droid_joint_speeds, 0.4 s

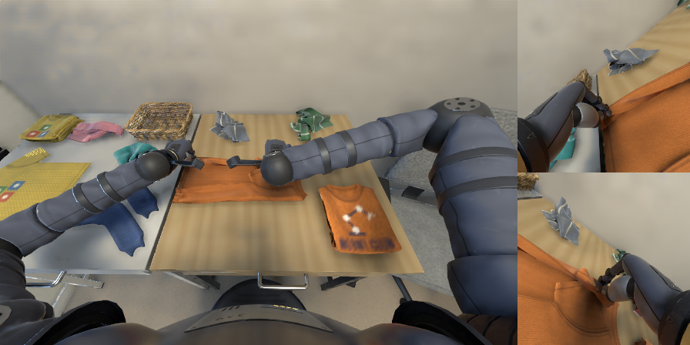R joints 92 23 -110 119 31 -90 112, 520 -39 880, 28 -2 -96, 95 -10 28, 0, tips 16 41 124, 22 49 125, 8 51 126, -12 47 121, -27 49 109. L joints 40 57 -56 118 16 -62 64, 566 244 841, 32 0 -95, -95 0 -32, 0, tips 13 -49 122, 22 -46 124, 1 -53 127, -13 -47 122, -27 -49 109. Torso joints 626. Base. Head 0 52. Camera 125 0 1330, 62 0 -79, 0 -100 0

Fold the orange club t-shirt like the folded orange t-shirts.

[-0.21, -0.26, -0.18, 0.00, -0.20, -0.48, 0.46, 1.00, 0.000, 0.000, 0.000, 0.000, 0.000, 0.000, 0.000, 0.000, 0.000, 0.000, 0.000, 0.000, 0.000, 0.000, 0.000, -0.21, 0.04, 0.01, 0.06, -0.40, 0.12, 0.22, 1.00, 0.000, 0.000, 0.000, 0.000, 0.000, 0.000, 0.000, 0.000, 0.000, 0.000, 0.000, 0.000, 0.000, 0.000, 0.000, -0.007, 0.000, 0.000, 0.000, 0.00, 0.00]
